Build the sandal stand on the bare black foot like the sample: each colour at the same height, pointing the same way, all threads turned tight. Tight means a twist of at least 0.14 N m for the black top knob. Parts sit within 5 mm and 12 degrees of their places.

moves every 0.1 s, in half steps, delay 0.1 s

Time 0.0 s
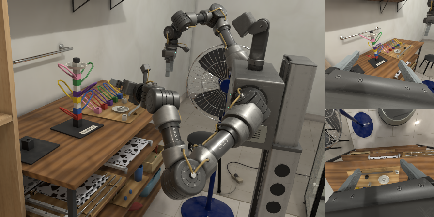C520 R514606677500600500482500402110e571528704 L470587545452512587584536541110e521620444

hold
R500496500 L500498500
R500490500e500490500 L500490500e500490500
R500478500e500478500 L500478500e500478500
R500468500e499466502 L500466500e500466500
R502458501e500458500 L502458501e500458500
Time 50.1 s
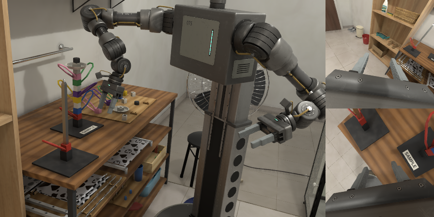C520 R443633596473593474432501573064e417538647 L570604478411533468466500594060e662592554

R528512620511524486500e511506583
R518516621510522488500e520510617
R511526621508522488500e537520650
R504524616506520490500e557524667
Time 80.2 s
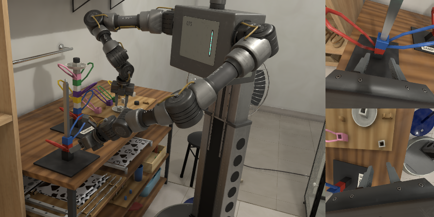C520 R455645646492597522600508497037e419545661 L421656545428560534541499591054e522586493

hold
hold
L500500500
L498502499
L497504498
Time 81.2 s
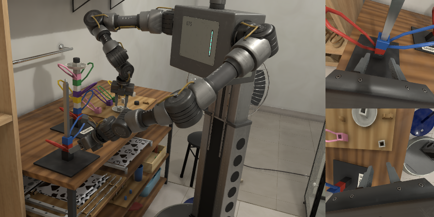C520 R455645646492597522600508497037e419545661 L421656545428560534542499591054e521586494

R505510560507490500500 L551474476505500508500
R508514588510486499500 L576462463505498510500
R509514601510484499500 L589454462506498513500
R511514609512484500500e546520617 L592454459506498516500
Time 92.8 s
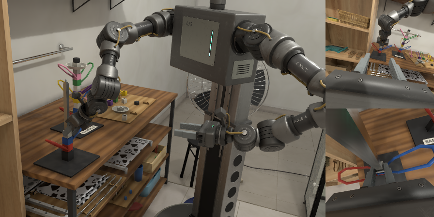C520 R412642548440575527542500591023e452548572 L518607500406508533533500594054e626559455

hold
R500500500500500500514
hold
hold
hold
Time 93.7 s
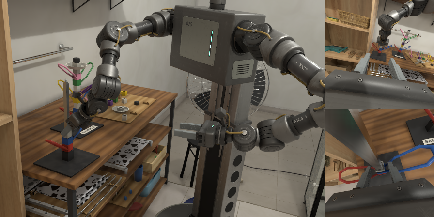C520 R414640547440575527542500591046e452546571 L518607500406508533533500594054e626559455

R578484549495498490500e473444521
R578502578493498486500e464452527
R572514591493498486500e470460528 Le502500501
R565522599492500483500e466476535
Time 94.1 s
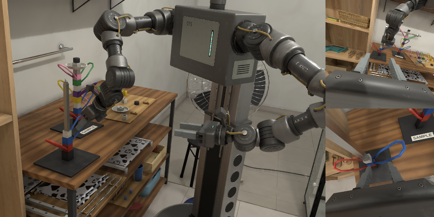C520 R428636555444579523540501592046e448537574 L518607499406507533533500594054e626559455

R560524600494500484500
R550524603494500484500
R544524606494500484500
R533524611494500487500
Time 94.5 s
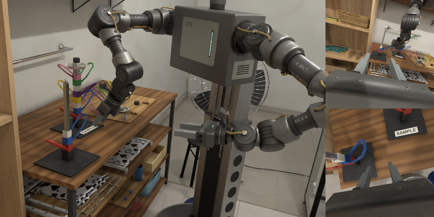C520 R440640575452586518539502592046e440534582 L518607499406507533533500594054e627560455

R525524613496502488500
R515522614498502489500
R506522613498502489500
R500520616499502490500
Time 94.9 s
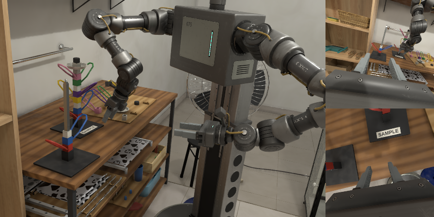C520 R445645598460590515540502592046e431539595 L518607500406508533533500594054e627560455

R493518614498502492500
R491518615500502493500
R488516616502504494500e464530660
R488514616503504495500e473528680
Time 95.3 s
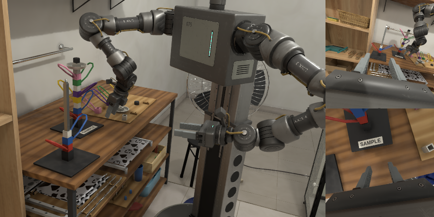C520 R444649621466593514541501591046e421545618 L518607500406508533533500594054e627560455

R490514617e493532697
R492514616504502498500e516528695
R494512617506502499500e538522697
R496510618507502500500e556512695
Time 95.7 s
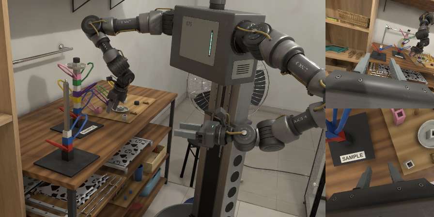C520 R442652644469594517543498590046e419551656 L518607500406508533533500594054e626560455

R500510619509502501500e574510689
R504510616508502503500e595502679
R506508618507502504500e604480664
R506506620507500504500
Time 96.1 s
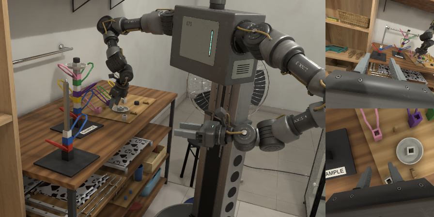C520 R442654668469592523544493589046e433553694 L518607500406508533533500594054e626559455

R510506618506498506500
R512504615506498506500
R512504612503496507500
R512504612502494508500
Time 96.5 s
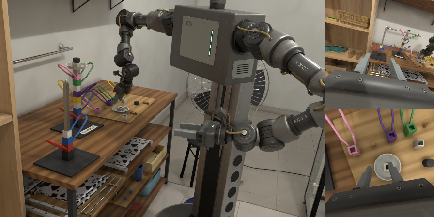C520 R444655693466590528545490589046e453543719 L518607500406508533533500594054e626559455

R510502615501494510500e533462523 Le498500499
R512502615501494510500e512478508
R512502615498492511500e496492500
R513502613498490511500e490508496
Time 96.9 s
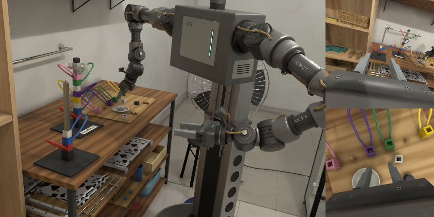C520 R446656716460587528543491590046e462535725 L518607500406508533533500594054e626559455

R514502611498490511500e489526491
R517504611499492513500
R517500611499492513500
R518502606497490512500
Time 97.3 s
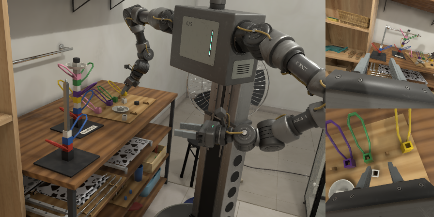C520 R449656740451584524537495593046e460539724 L518607500406508533533500594054e626559455

R516502601498490511500e521568504
R516502583499492509500
R513500565500496507500
R506500535
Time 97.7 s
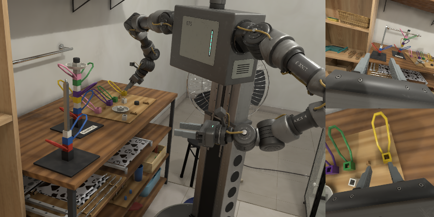C520 R452657760444581519531499595046e463551724 L518607500406508533533500594054e626559455

hold
hold
hold
hold
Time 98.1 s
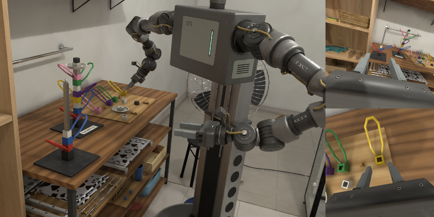C520 R453657764442580518530500595046e465554724 L518607500406508533533500594054e626559455

R490516505
R479530508
R471540508
R471540508
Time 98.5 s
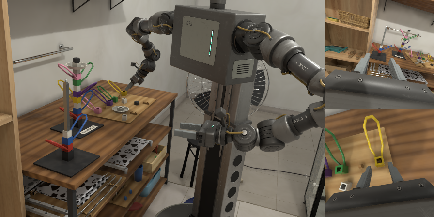C520 R451659765442579519530500595046e465556724 L518607500406508533533500594054e626559455

R476532508
R485522505
R492510502
hold
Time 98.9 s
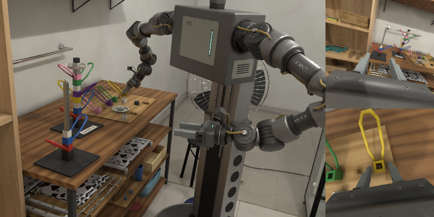C520 R446666766442579519530500595046e466561723 L518607500406508533533500594054e626559455

R500500500
R500500500499500502460
R502500501499500502460
R502500501500500500460
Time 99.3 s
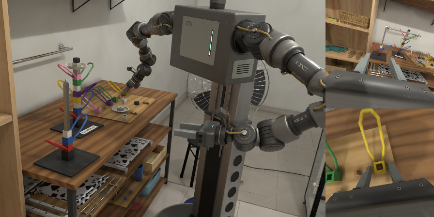C520 R445667766442579519530500595046e466561723 L518607500406508533533500594054e626559455

R500500500500500500464
hold
hold
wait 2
R500468500
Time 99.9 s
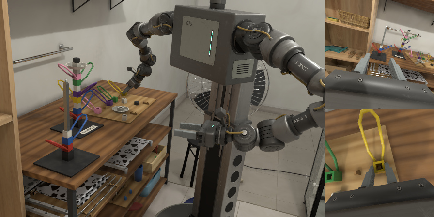C520 R446667766442579518530500595028e466562723 L518607500406508533533500594054e626559455

R500438496
R507420471499498497500
R513424439497494493500
R518444409496490491500
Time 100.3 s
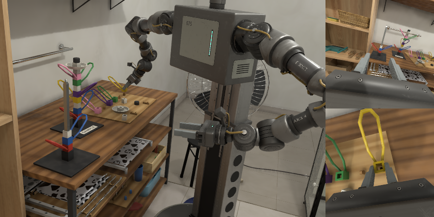C520 R446657764442580518530500595028e463552724 L518607500406508533533500594054e626559455

R522470391494488487500
R524490380493488486500
R523498379493488486500
R521502378494488487500
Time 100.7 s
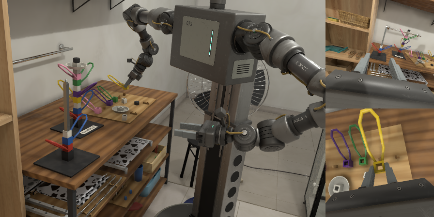C520 R450649744448584512524500597028e460536724 L518607500406508533533500594054e626559455

R521504378493488486500
R522506376493488486500
R521504378493488486500
R518504379493486486500
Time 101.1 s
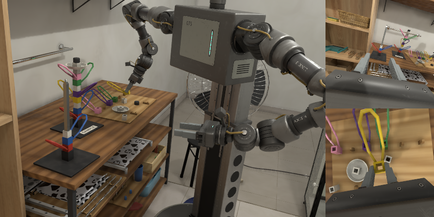C520 R455650719455589505516503599028e459532723 L518607500406508533533500594054e626559455

R516502378491486485500
R515500377491488485500
R514496378491490485500
R510494376489490484500
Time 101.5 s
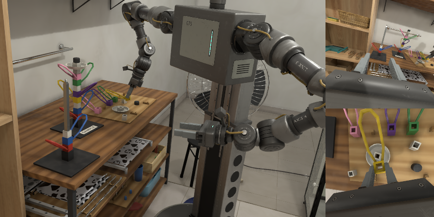C520 R458650694465593496507507600028e458531722 L518607500406508533533500594054e626559455

R508490377489490484500
R504486379489490484500
R501482380491490485500
R497478382491492485500
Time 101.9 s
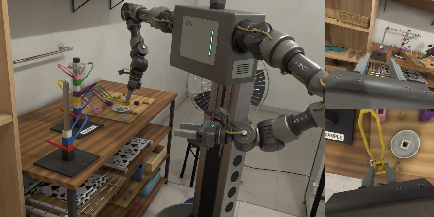C520 R460648669476596487501513599028e457535721 L518607500406508533533500594054e626559455

R492476390491494487500
R490482423496496491500
R491490454499498494500
R494494472
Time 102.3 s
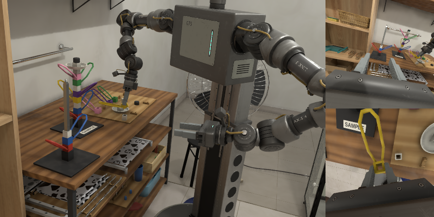C520 R458644647484597481498519598028e452547717 L518607500406508533533500594054e626559455

R496494473499500497500
R496492473499500497500e478524474
R494492472499500497500e473514471
R493494470499500497500e467504467
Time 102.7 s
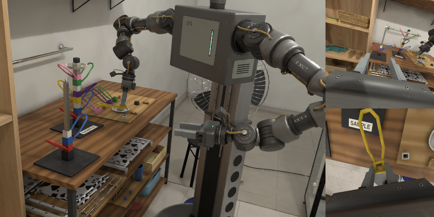C520 R457642641486597480499520598028e448553712 L518607500406508533533500594054e626559455

R493492470e459494460
R491490466498500499500e453482451
R486486463e450478444
R484484459e452484441
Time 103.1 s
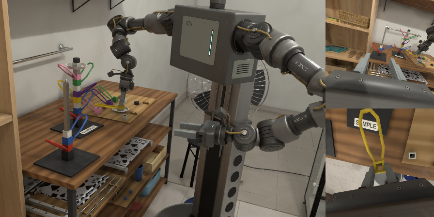C520 R456641635488597479499521598028e440552704 L518607500406508533533500594054e626559455

R483484456501500498500
R482484453501502498500
R470476436502504501500
R457466415503506502500
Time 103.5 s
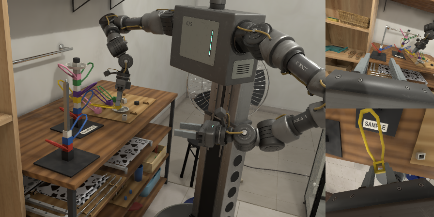C520 R452637626488597479500521598028e431550692 L518607500406508533533500594054e626559455

R444456402506510506500e437456360
R440452405509512508500e444424353
R438446411510512511500e460400354
R441442417511514512500e481396359
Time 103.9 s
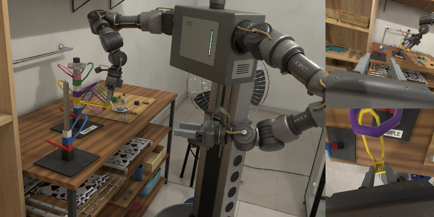C520 R442629608484597483505518598028e420542666 L518607500406508533533500594054e626559455

R441434422512516515500e497394367
R443428426511516516500e512390377
R448420429511514516500e525398390
R456412432511514516500e537394400
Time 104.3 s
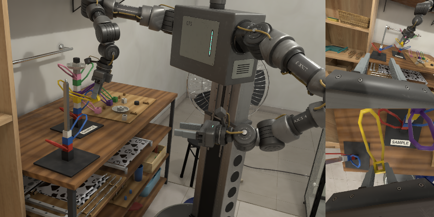C520 R430617592474596493514511598028e418520639 L518607500406508533533500594054e626559455

R463408436510514518500e545402410
R468402439507514519500e558396416
R472402440507512519500e563408424
R476402437509512520500e571416422
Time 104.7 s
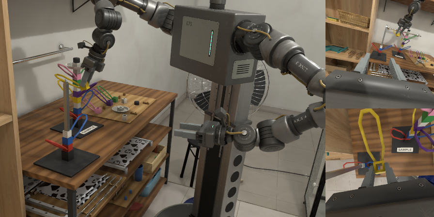C520 R422598578462592503523506597028e427499621 L518607499406508533533500594054e626559455

R478408431510512521500e579430413
R478414422512514522500e592440400
R478434412514516523500e599470383
R478454408513516525500e594506375
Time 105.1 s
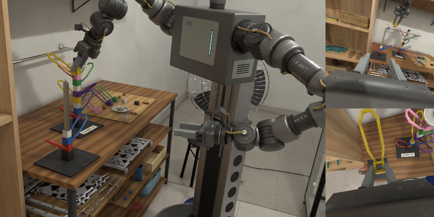C520 R417579565450586514531503595028e443484603 L518607500406508533533500594054e626559455

R482480420513514520500
R487500439509510515500
R492506469505506508500
hold
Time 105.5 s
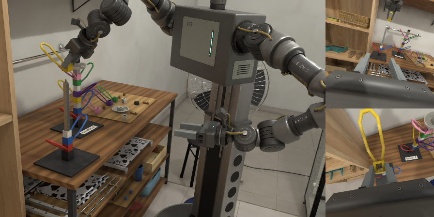C520 R413573548441576527541500591028e459488581 L518607499406507533533500594054e626559455

hold
hold
R500500500
R498510499
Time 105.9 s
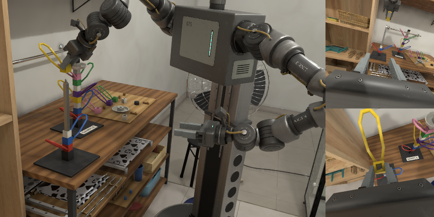C520 R413574547440576527542500591028e460490579 L518607500406508533533500594054e626559455

R499526502
R498538506
R498540506
R499542502
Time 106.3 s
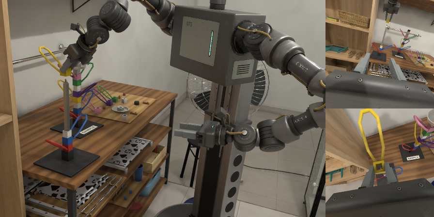C520 R413578547440575527541500591028e459493579 L518607499406508533533500594054e626559455

R500546500
R501558498
R500580500
R500600500e495568471
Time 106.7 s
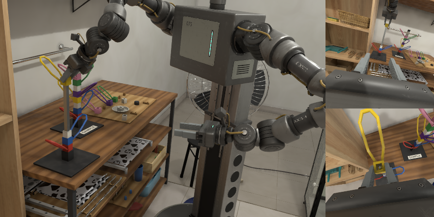C520 R412588547440575527542500591028e457499577 L518607500406508533533500594054e626559455

R499610502e495580471
R500614500e492590476
R503616499500500500500e484608485
R500608500e484610492
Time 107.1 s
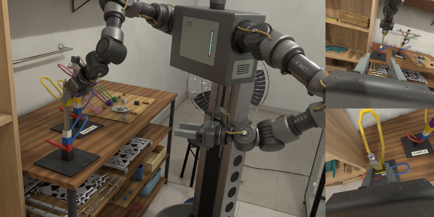C520 R412610547441575528542499591028e455515571 L518607500406508533533500594054e626559455

R499600502e487600499
R499580502e493582500
R502554501e497558501
R502530501e495538504
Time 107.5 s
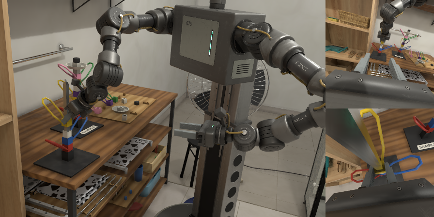C520 R412630547441575528542499591028e452536570 L518607499406508533533500594054e626559455

hold
hold
R500500500
hold
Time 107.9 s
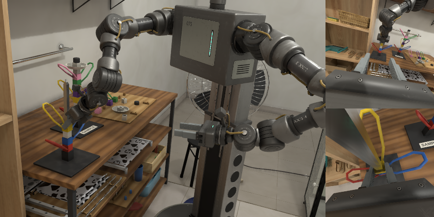C520 R413634547440575528542499591028e452540571 L518607500406508533533500594054e626559455

hold
R500500500500500500518
hold
hold
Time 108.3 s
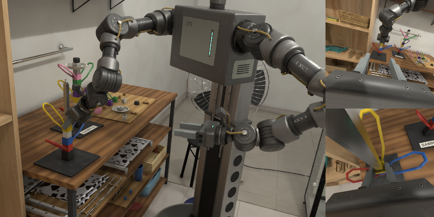C520 R413634547440575528542500591030e452540571 L518607500406508533533500594054e626559455

hold
R503496499500500500518
R518478495
R539460494498500499500
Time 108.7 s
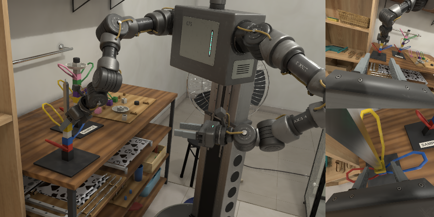C520 R413634547440575528542499591064e452540571 L518607500406508533533500594054e626559455

R560462517496498495500
R575478550492496490500e477440521
R576496577490494486500e467440533
R571508593491494485500e469450534
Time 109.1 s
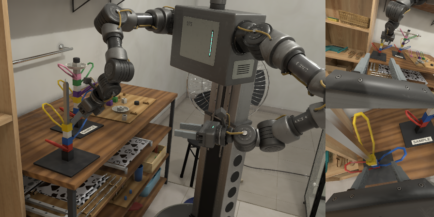C520 R426627552443579523540502592064e450531573 L518607499406507533533500594054e626559455

R564518597492496483500e467472536
R559522601492496483500e460486544
R552524604492496483500e458504547
R546526606492498483500e456512550
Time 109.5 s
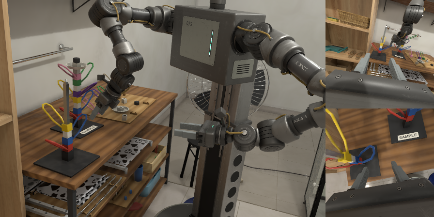C520 R438631572451586515536504593064e443524580 L518607500406508533533500594054e626559455

R537526609495498482500e453524558
R529526611496498483500e442534577
R521526613496498483500
R511526614498500485500
